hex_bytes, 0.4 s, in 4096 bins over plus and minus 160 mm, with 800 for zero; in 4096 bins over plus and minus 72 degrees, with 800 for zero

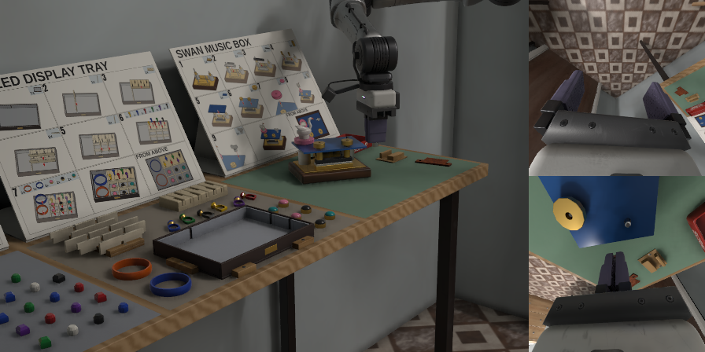R 223 403 1592, 0 100 -1, -23 1 97, 3. L 698 247 1419, 0 100 0, -99 0 14, 94. Base. Camera 479, -1 29 96, 100 3 0

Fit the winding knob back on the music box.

A328DB6457FB8017F1FFF800800800800800800000800800800
